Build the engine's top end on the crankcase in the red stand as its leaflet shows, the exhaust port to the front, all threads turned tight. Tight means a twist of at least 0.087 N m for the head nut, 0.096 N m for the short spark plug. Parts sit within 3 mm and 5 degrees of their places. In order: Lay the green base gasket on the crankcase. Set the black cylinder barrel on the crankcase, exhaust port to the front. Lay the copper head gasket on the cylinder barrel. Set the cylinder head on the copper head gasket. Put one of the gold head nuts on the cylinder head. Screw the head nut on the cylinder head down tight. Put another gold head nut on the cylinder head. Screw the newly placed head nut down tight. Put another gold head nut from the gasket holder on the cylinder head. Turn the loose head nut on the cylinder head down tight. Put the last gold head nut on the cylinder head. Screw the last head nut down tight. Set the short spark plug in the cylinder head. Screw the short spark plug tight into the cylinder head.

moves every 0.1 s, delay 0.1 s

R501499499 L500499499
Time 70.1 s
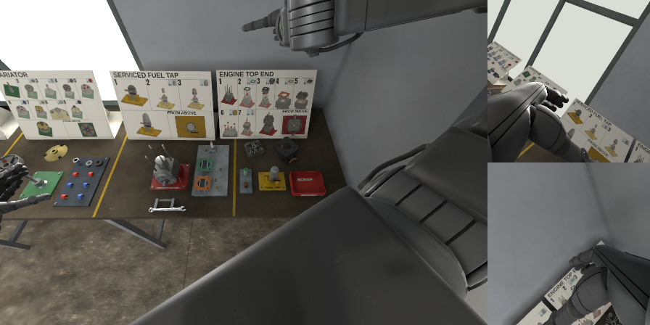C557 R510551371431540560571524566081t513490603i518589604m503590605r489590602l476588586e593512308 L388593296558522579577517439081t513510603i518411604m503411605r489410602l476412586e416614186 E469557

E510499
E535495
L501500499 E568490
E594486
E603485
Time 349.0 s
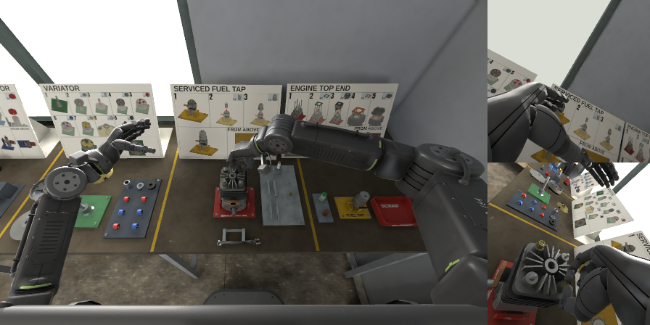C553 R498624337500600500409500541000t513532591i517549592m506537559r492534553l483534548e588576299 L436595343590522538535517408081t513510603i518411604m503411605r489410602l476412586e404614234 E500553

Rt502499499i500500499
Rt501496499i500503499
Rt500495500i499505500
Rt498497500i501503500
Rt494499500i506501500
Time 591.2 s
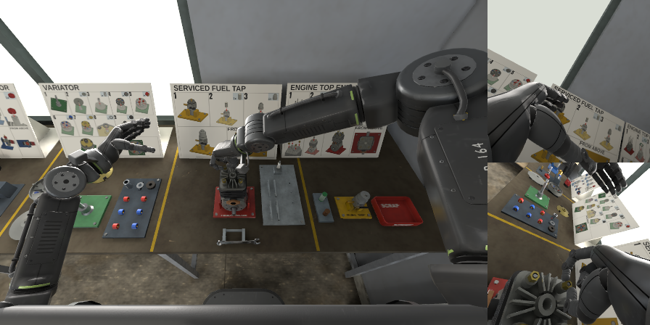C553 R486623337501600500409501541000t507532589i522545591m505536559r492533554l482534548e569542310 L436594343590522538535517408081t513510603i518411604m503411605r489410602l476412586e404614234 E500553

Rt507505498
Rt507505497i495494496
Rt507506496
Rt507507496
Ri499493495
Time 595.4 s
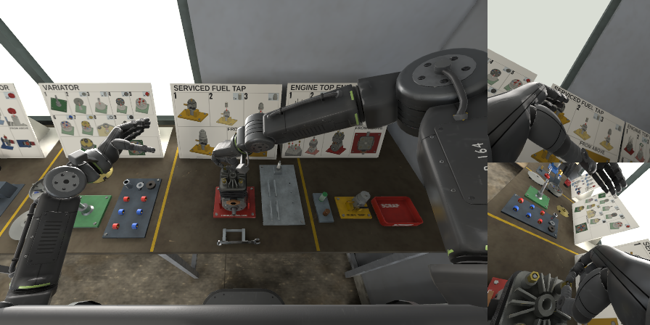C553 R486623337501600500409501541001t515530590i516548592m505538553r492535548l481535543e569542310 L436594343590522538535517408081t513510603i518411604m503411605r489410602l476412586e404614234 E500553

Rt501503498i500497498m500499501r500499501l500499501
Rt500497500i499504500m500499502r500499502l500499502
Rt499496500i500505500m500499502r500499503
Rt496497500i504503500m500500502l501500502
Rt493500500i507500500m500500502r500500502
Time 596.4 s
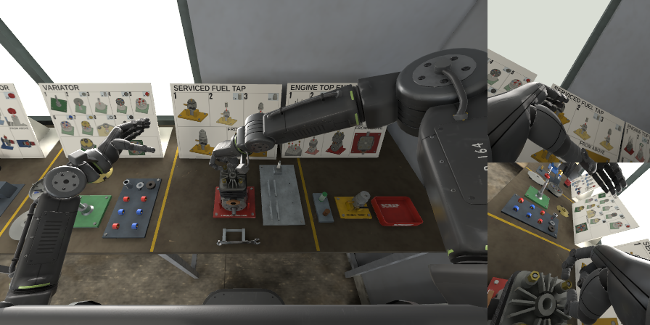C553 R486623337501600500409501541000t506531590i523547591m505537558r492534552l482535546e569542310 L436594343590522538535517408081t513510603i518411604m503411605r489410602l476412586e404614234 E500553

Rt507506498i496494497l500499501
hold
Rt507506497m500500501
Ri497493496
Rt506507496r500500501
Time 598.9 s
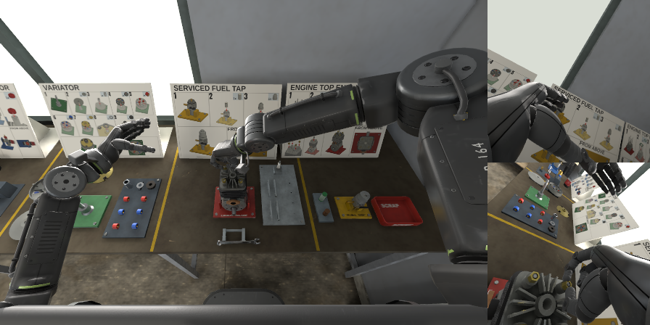C553 R486623337501600500409501541000t508532591i520547593m505537559r492534553l482534547e569542310 L436594343590522538535517408081t513510603i518411604m503411605r489410602l476412586e404614234 E500553

Rt508507495
Rt508508495
hold
Rt504500499i498500499
Rt503497500i498502500
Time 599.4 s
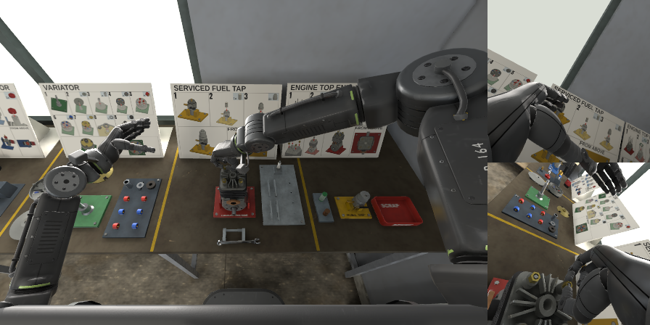C553 R486623337501600500409501541000t513530590i517549593m505537559r492534553l482534547e569542310 L436594343590522538535517408081t513510603i518411604m503411605r489410602l476412586e404614234 E500553

Rt503496500i498504499
R501500499t500497500i500503499
Rt495498500i504501500
Rt491501500i508498500
Rt490503500i509496500
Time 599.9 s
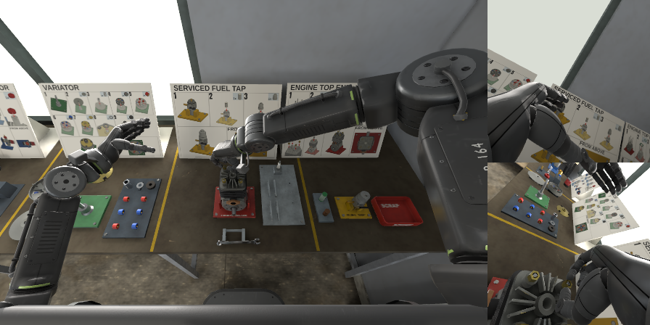C553 R486623337501600500409501541006t511526590i519552592m505537559r492534553l482534547e569542310 L436594343590522538535517408081t513510603i518411604m503411605r489410602l476412586e404614234 E500553

Rt494505500i505495500
Rt500506499i499494499
Rt505509498i495492497
Rt507509497i494491496
Rt506505498i496493497
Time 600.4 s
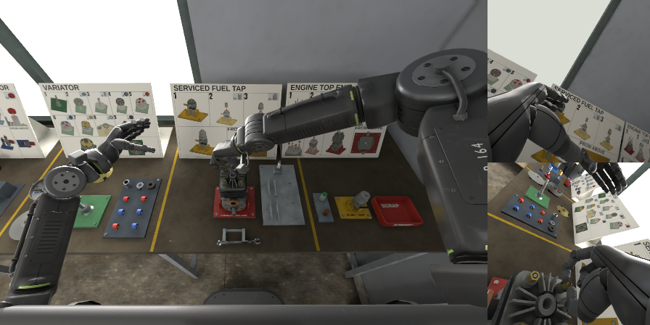C553 R486623337501600500409501541000t507533590i521547592m505537559r492534553l482534547e569542310 L436594343590522538535517408081t513510603i518411604m503411605r489410602l476412586e404614234 E500553

Rt507505498i497493497
Rt507506497i498493496
Rt507506496
Rt507506496i497493495
Rt508507496
hold
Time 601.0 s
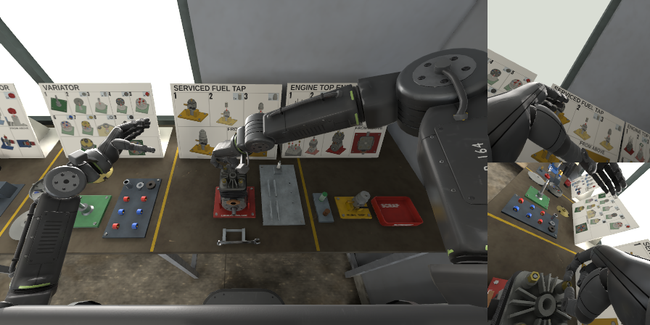C553 R486623337501600500409501541000t510531590i518548593m505537559r492534553l482534547e569542310 L436594343590522538535517408081t513510603i518411604m503411605r489410602l476412586e404614234 E500553

hold
Rt507508496
Rt505505497i501494496
Rt505499499i500499498
Rt505496499i499504499
Rt503496500
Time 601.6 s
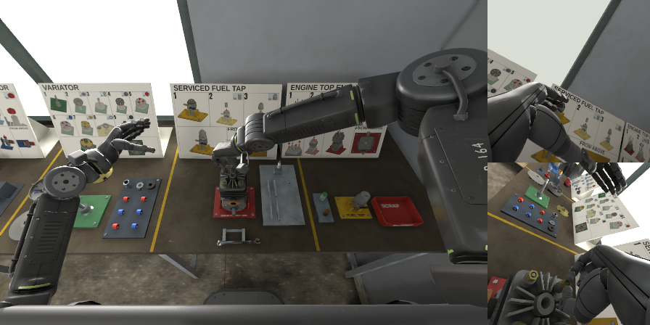C553 R486623337501600500409501541001t513530590i516549592m505537559r492534553l482534547e569542309 L436594343590522538535517408081t513510603i518411604m503411605r489410602l476412586e404614233 E500553

hold
Rt499499500
Rt498499500i501501500
Rt501500500i500499500
Rt500500501i499500500m500500501r500500501l500500501
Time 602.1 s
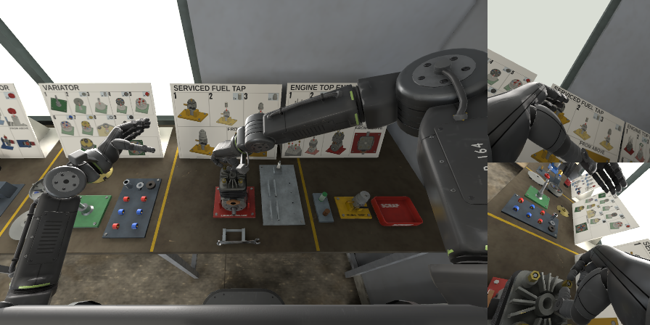C553 R486623337501600500409501541006t516526590i515552592m505537559r492534554l482534548e569542310 L436594343590522538535517408081t513510603i518411604m503411605r489410602l476412586e404614234 E500553

Rt499499501i499501500m500500504r500500502l501499502
Rm500500502l501499502
Rt499497500i500503500m500500502l500500501
R501500499m500500501l500500501
hold
hold
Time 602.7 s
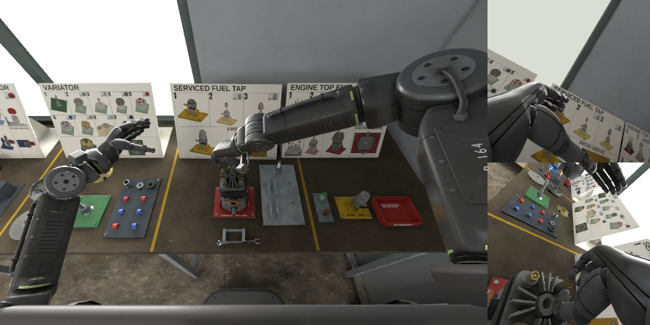C553 R486623337501600500409501541011t515523590i515556592m505537562r492534555l482533550e569542310 L436594343590522538535517408081t513510603i518411604m503411605r489410602l476412586e404614234 E500553

R501500499
R501501499
hold
R501501498
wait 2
R501500499
R501501499
hold
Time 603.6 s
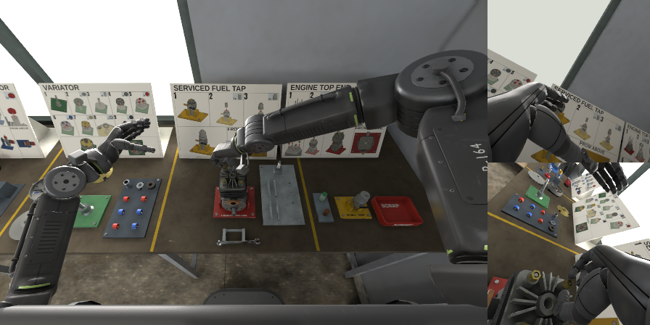C553 R486624337501600500409501541011t515523590i515556592m505537562r492534555l482533550e569542310 L436594343590522538535517408081t513510603i518411604m503411605r489410602l476412586e404614234 E500553

hold
hold
R501500498
hold
hold
R501500499
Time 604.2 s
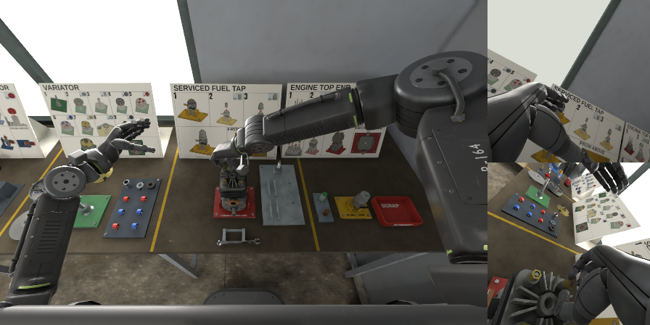C553 R486624337501600500409501541011t515523590i515556592m505537562r492534555l482533550e569543310 L436594343590522538535517408081t513510603i518411604m503411605r489410602l476412586e404614234 E500553

hold
R501500499
hold
hold
R501499499
R501498499
R501497499
hold
R501496498
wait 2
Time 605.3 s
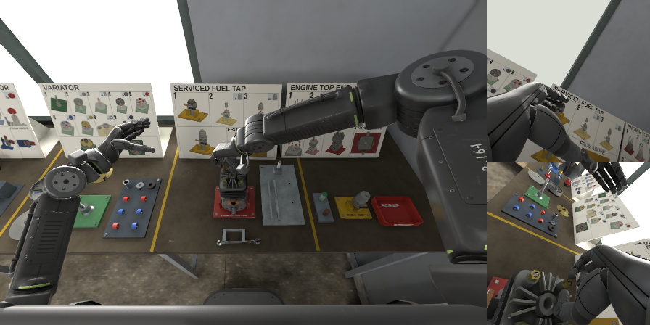C553 R486624337501600500409501541011t515523590i515556592m505537562r492534555l482533550e569542310 L436594343590522538535517408081t513510603i518411604m503411605r489410602l476412586e404614234 E500553

hold
R501499499
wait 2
Rt500504500i500495500
Rt500505500
Ri501494500
Ri501494500
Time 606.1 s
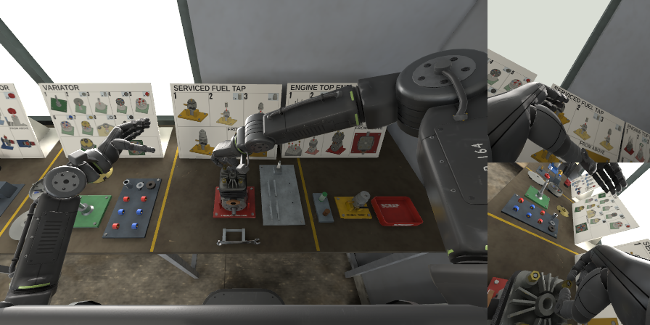C553 R486623337501600500409501541005t515527590i515551592m505537562r492534555l482533550e569542310 L436594343590522538535517408081t513510603i518411604m503411605r489410602l476412586e404614234 E500553

Ri501494500
Rt500501500i500500499
Rt500498499i500497498
Rt500502498i501494496m500500499r500500499l500500499
Rt500505497i501491496m500500497r500500497l500500498
Ri502491495l501500498
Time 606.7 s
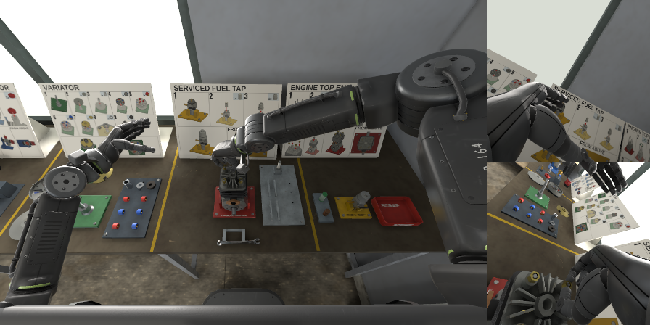C553 R486623337501600500409501541002t515528589i515548592m505537561r492534554l482533549e570542310 L436594343590522538535517408081t513510603i518411604m503411605r489410602l476412586e404614234 E500553

Rt501506498i502491495m500500497l501500498
Rm500500497r500500498l501500498
R501499498r500500498l500500498
Rm500500497r500500498l500500498
Rr500500498l500500498
hold
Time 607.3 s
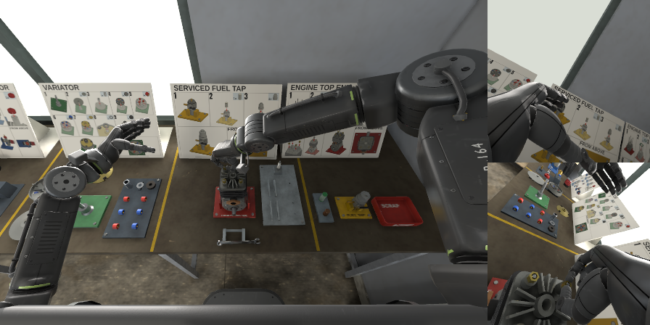C553 R486623337501600500409501541002t515529589i516548592m505537555r492533550l483533545e569542310 L436594343590522538535517408081t513510603i518411604m503411605r489410602l476412586e404614233 E500553

Rm500500498r500500498l500501498
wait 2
Rt500503498i500494497
Rt500501500i500499500m500500501l500500501
Rt500499500i500501500r500500501
Rt500498500i500502500
Rt500497500i500502500
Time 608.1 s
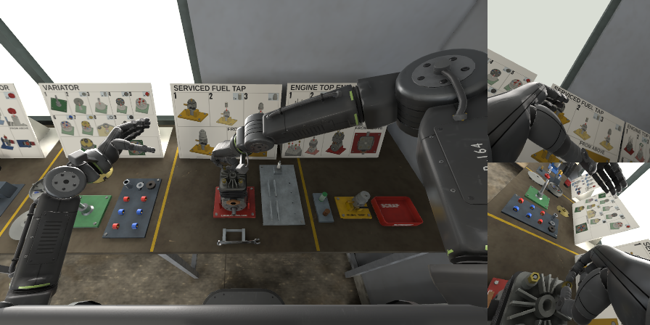C553 R486623337501600500409501541003t515528590i516549593m505537554r492533549l482534544e569542310 L436594343590522538535517408081t513510603i518411604m503411605r489410602l476412586e404614234 E500553

Rt500497500i500503500
Rt500495500i500507499m500500502r500500502l500500501
Rt500497501i499506499m500500505l500500502
Ri499503499m500500505r499501504l500500503
Rm500500505
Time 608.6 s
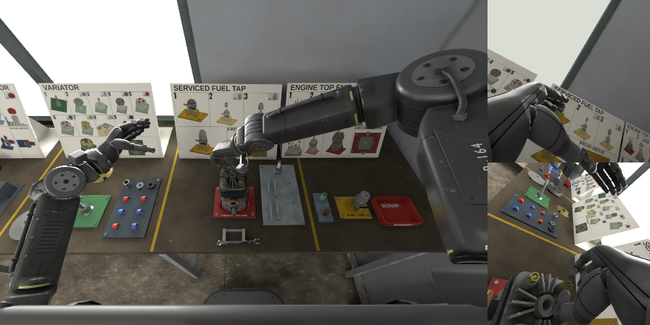C553 R486623337501600500409501541012t515523590i515556592m505537559r492534552l482534547e569542310 L436594343590522538535517408081t513510603i518411604m503411605r489410602l476412586e404614234 E500553

R501500499r500501503l500500502
R502501499500500501500r500500502
Rm500500501l500500501
R502501498l500500501
hold
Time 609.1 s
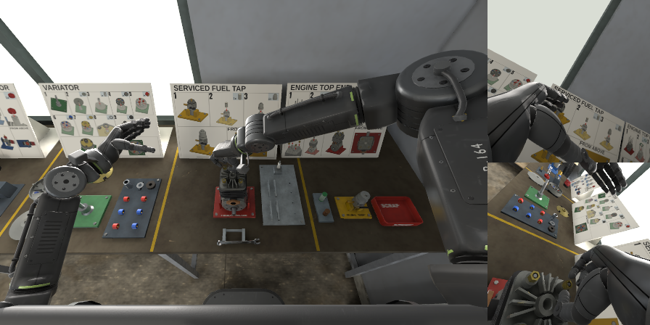C553 R486624337500600500409500541011t515523590i514556591m505537562r492534555l482534549e570542310 L436594343590522538535517408081t513510603i518411604m503411605r489410602l476412586e404614234 E500553

hold
hold
R501500499499493500500
R501499499500486500500
R500499500500479501500
R500498500500476501500
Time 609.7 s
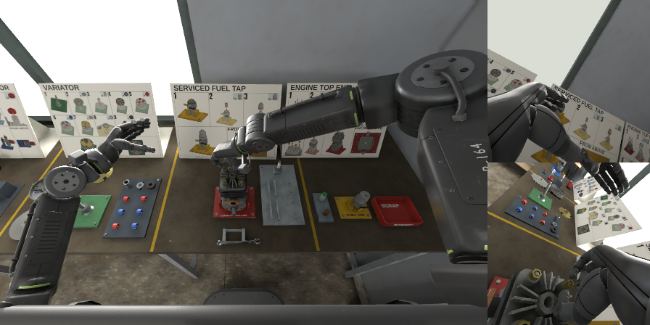C553 R486624337500600499407500536011t515523590i514556591m505537562r492534555l482534549e569542310 L436594343590522538535517408081t513510603i518411604m503411605r489410602l476412586e404614234 E500553

R500499499500475501500
R501499499500474501500
R501499498500474501500
R501499498500476501500
R500499498500482501500
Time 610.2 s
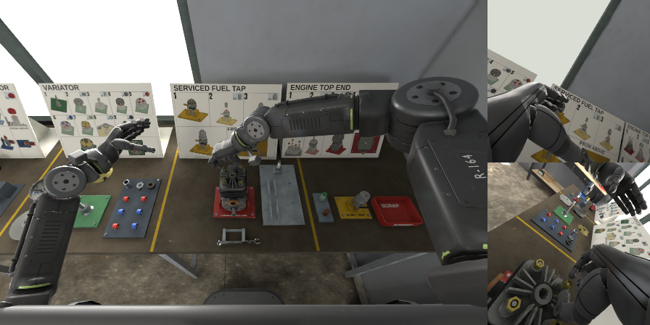C553 R486624337500600499400500502011t515523590i514556591m505537562r492534555l482534549e572554310 L436594343590522538535517408081t513510603i518411604m503411605r489410602l476412586e404614234 E500553

hold
R501500499
Rt500503500i500498500l501499501
Rt500505500i500495500
hold
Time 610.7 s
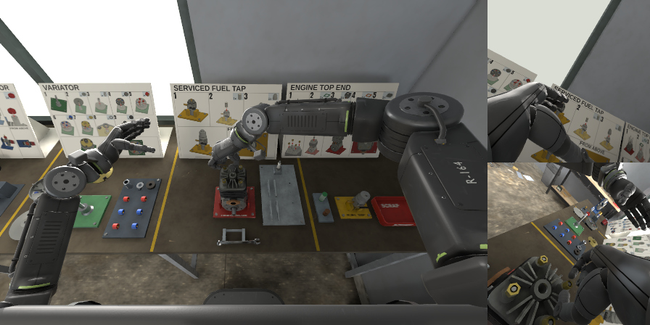C553 R486624337499600499401499490010t515524590i514555591m505537562r492534555l482533550e572557310 L436594343590522538535517408081t513510603i518411604m503411605r489410602l476412586e404614234 E500553

Ri501495500
Ri501495500
Rt500501500i501495500
Rt500502500i499500500
Rt500503500i500501500
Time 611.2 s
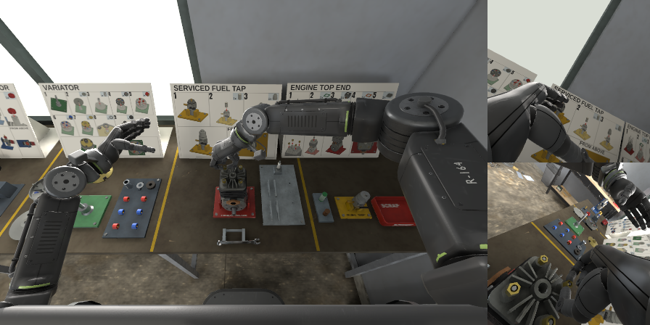C553 R486624337500600499401499490002t515528591i516548592m506537562r492534555l482533550e572557310 L436594343590522538535517408081t513510603i518411604m503411605r489410602l476412586e404614234 E500553

Rt500504500
Rt500502500i500501500
Rt501508495i502490495m500500499r500500499l500500499
Rt502516489i503482489m500500497r500500497l500500498
Rt504522483i505478483
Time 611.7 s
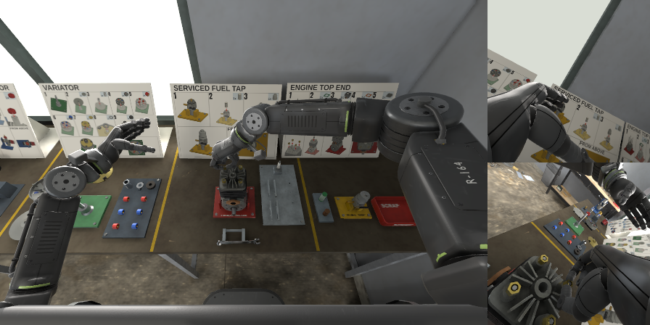C553 R486624337500600499401499490000t515531591i516549592m506537561r492534554l482533549e572557309 L436594343590522538535517408081t513510603i518411604m503411605r489410602l476412586e404614234 E500553

Rm500500497l501500498
Rt504523483i505478483m500500497r500500498l501500498
Rr500500498
Rm500500497r500500498l500500498
R501499499500505500500e499493501
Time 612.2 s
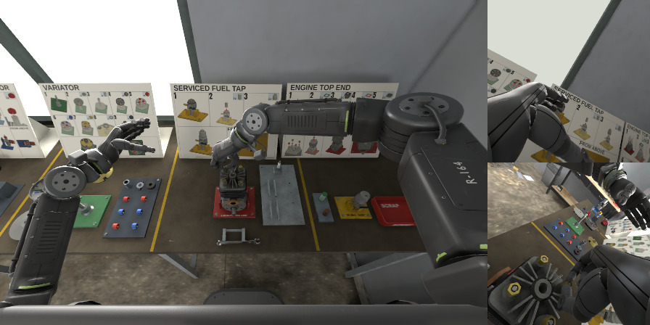C553 R486624337500600499401499490000t514531591i515549592m506537557r492534551l483533546e572557310 L436594343590522538535517408081t513510603i518411604m503411605r489410602l476412586e404614234 E500553

R501499499500511500500t504523482m500500498r500500498l500500498
R501499499500516500500m500500498r500500498
R501500499500519500500
R502500499500520500500
R502500500500520500500m500501499r500501499l500501499
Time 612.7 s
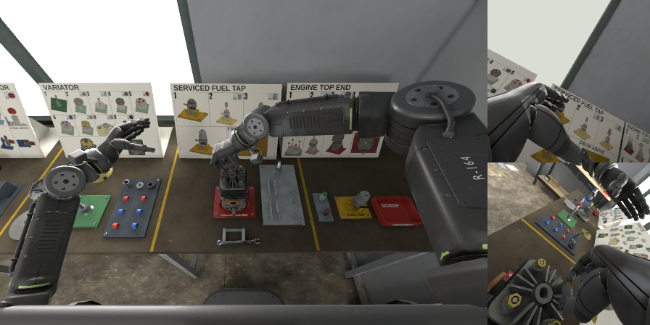C553 R486623337500600499400500505000t513531591i515549592m506537554r492534549l482533544e572553310 L436594343590522538535517408081t513510603i518411604m503411605r489410602l476412586e404614234 E500553

R502500500500520500500
R502500500500520500500
R502500500500520500500e492479500
R502500500500519500500e495489500
R502500500500514500500
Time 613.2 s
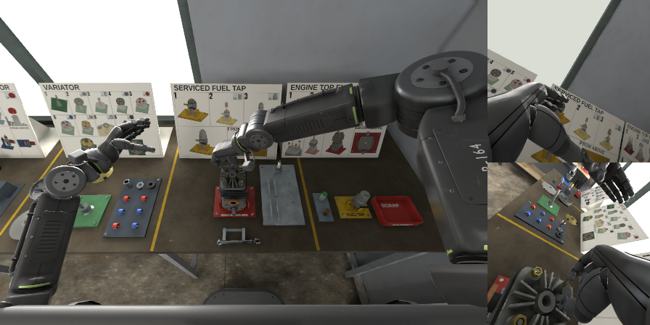C553 R486624337499600500405499531000t512531591i515549592m506538553r492534548l482534544e570543310 L436594343590522538535517408081t513510603i518411604m503411605r489410602l476412586e404614234 E500553

Rt507523482r500501499l500501499
hold
hold
hold
hold
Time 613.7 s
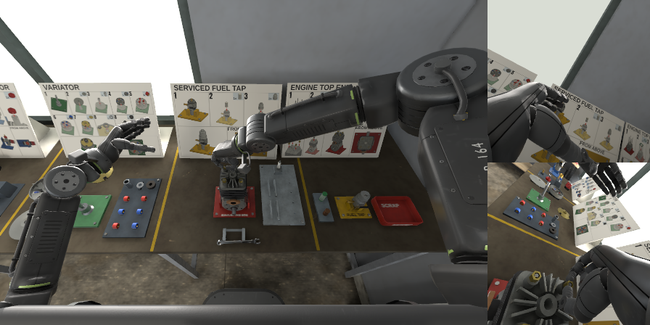C553 R486623337499600500408499540000t512531591i515549592m506538553r492535547l482535543e570542310 L436594343590522538535517408081t513510603i518411604m503411605r489410602l476412586e404614234 E500553

R501500499500500500500
hold
hold
hold
R501499499500500500500
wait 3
Rt507522483i505479483r499501500
Rt504512493i502488493
Rt500499500i500499500r500499500
Ri499501500r501499500
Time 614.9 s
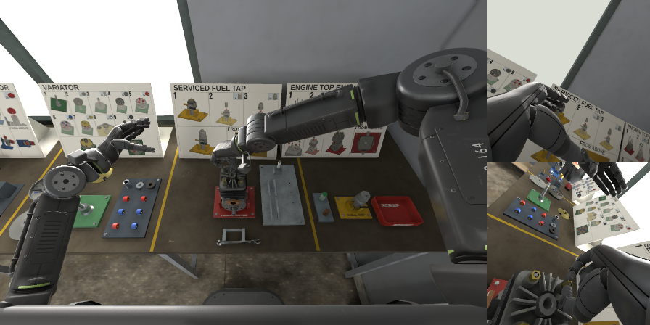C553 R486623337499600500408499539000t513531591i518548592m506538553r491536547l482535543e570542310 L436594343590522538535517408081t513510603i518411604m503411605r489410602l476412586e404614234 E500553

Rt499498500i497502500
Rt500498500i499503500
Rt500497500i499504500
Rt501493499i499506499m500499504r500499503l500498502
Rt501494500m500499506l500499504
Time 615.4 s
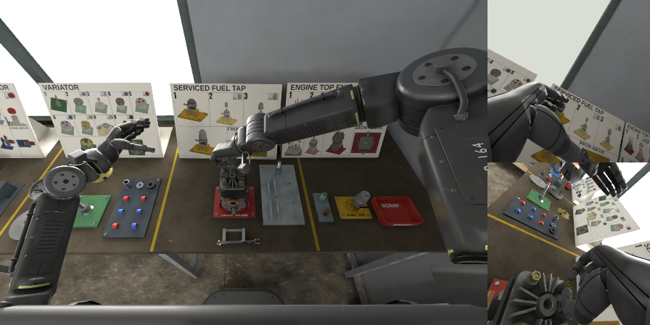C553 R486623337499600500408499539006t512527591i515553592m506538553r492535547l482535543e569542310 L436594343590522538535517408081t513510603i518411604m503411605r489410602l476412586e404614234 E500553

Rt502496500m500499506r499499506
Rt501499500m500500505l500500502
Rl500500501
Rm500500502r500500502l500500501
Rr500500502l500500501
Rm500500501l500500501
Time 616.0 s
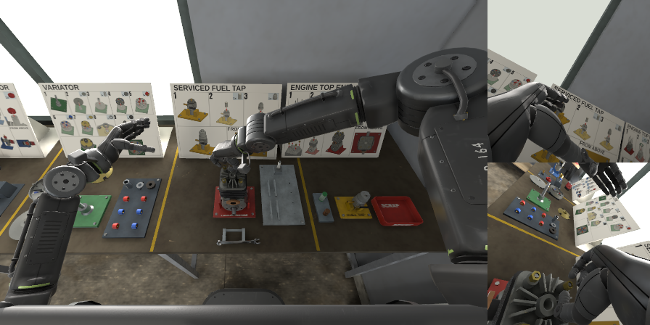C553 R486623337499600500408499539012t514522591i514557592m506537562r492533554l482533547e569542310 L436594343590522538535517408081t513510603i518411604m503411605r489410602l476412586e404614234 E500553

Rl500500501
Rl500500501
Rl501500501
Rl501499502
Rl501500501
R501500499500496500500l500500501
R502500499500490499500
R501500500500484499500
R501500500500480500500
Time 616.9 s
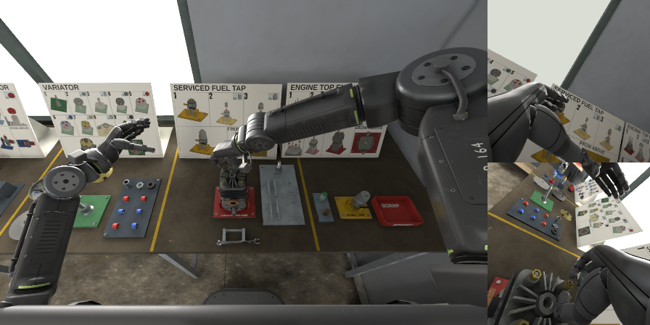C553 R486623337500600499405500532012t514522591i514557592m506537562r492534555l482533550e569542310 L436594343590522538535517408081t513510603i518411604m503411605r489410602l476412586e404614234 E500553

R501499500500482501500
hold
R501499498
hold
Rt501505500i501495500
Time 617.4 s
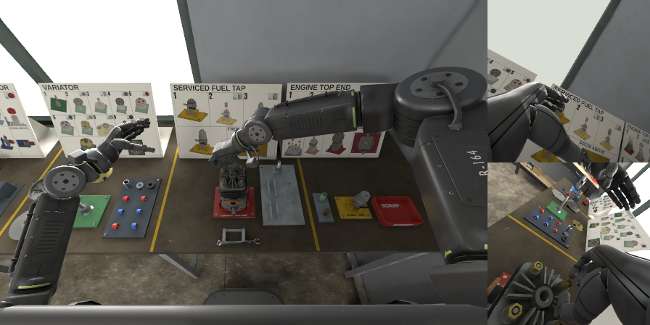C553 R486623337500600499402500517012t514522591i514557592m506537562r492534555l482533550e571548310 L436594343590522538535517408081t513510603i518411604m503411605r489410602l476412586e404614234 E500553

hold
Ri501495500
Ri500495500
Rt500501500i500495500
Rt500501500i501495500
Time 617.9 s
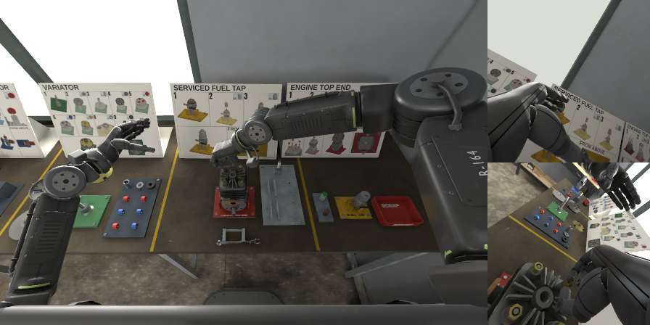C553 R486623337499600499401500517004t515527591i515550592m506537562r492534555l482533550e572548310 L436594343590522538535517408081t513510603i518411604m503411605r489410602l476412586e404614234 E500553

Rt500502500i500500499
Rt500504500
Rt500500499i500499499
Rt501509495i502489495m500500499r500500499l500500499
Rt502517489i504481488m500500497r500500497l500500498
Rt503521485i505477482l501500498
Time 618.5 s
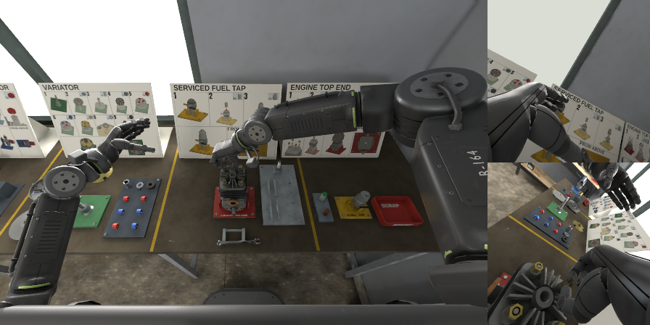C553 R486623337499600499401500517000t515530590i515549592m506537562r492534555l482533550e571548310 L436594343590522538535517408081t513510603i518411604m503411605r489410602l476412586e404614234 E500553

Rm500500497l501501498
Rt503522485m500500497r500500498l501501498
Rr500500498
Rt503522484m500500497r500500498l500500498
R501500498500503500500
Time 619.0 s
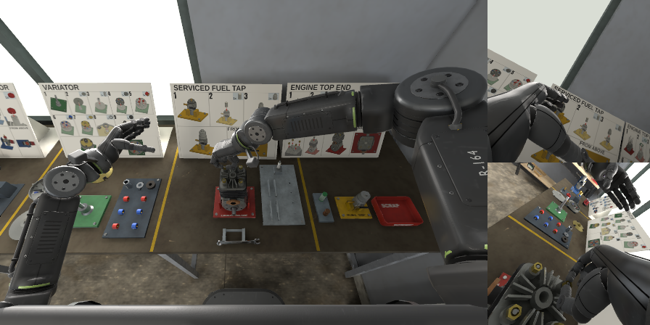C553 R486623337499600499401499517000t515530590i516548592m506537557r492534551l482534546e572548310 L436594343590522538535517408081t513510603i518411604m503411605r489410602l476412586e404614234 E500553

R502500498500509500500i505477481m500500498r500500498l500500498e491483501
R502500498500515500500m500500498r500500498e488477501
R502500498500518500500e491479500
R502500498500519500500m500501498r500501499l500501499
R502500498500519500500
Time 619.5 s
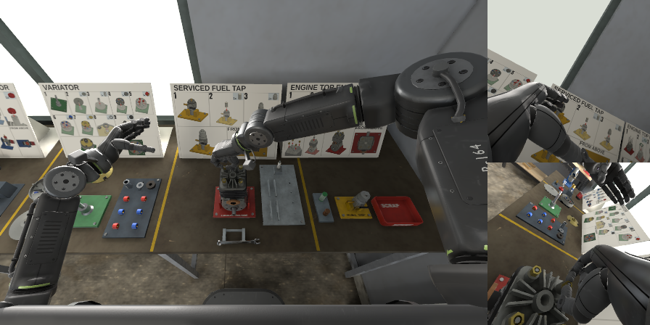C553 R486623337499600499404500529000t514530590i516548592m506537554r492533549l482534544e570542310 L436594343590522538535517408081t513510603i518411604m503411605r489410602l476412586e404614234 E500553

R502501499500520499500
R502501499500520499500
R502501499500521500500r500501499l500500499
R503501499500521500500
R503501499500517500500
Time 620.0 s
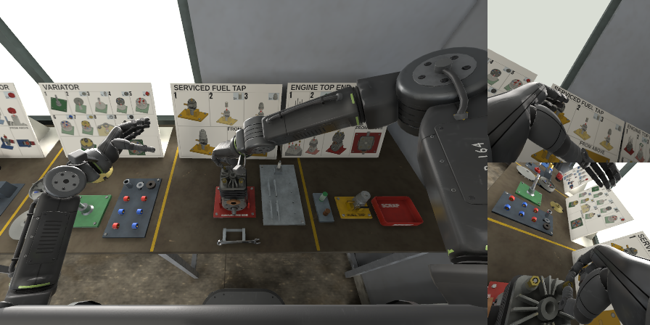C553 R486623337500600499416500554000t512530590i516548592m506538553r492535548l482535543e570543310 L436594343590522538535517408081t513510603i518411604m503411605r489410602l476412586e404614234 E500553

hold
hold
hold
hold
R503501500
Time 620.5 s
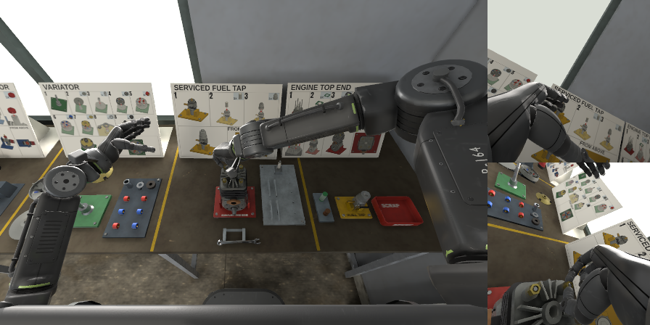C553 R486623337499600499423500563000t511530590i516548592m506538553r492535547l482535543e571545310 L436594343590522538535517408081t513510603i518411604m503411605r489410602l476412586e404614234 E500553

R502499499500500500500
Rt509522483r499501499
hold
hold
hold
R501499499500500500500
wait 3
R501499499500500500500
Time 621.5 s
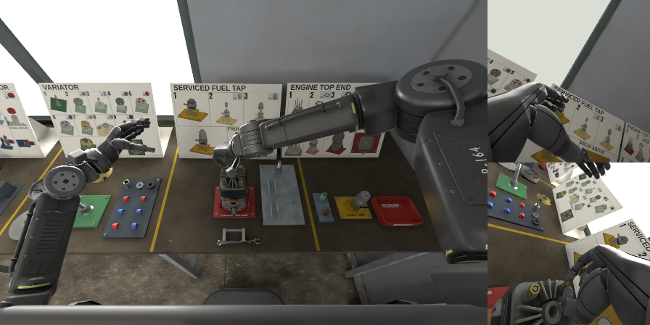C553 R486623336499600499422500562001t511530591i516548592m506538553r491536547l481535543e571545310 L436594343590522538535517408081t513510603i518411604m503411605r489410602l476412586e404614234 E500553

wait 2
Rt510523482i505477481
Rt508518488i503482487
Rt503507497i501493497
Rt500499500i500501500
Rt500498500
Rt500498500i499502500
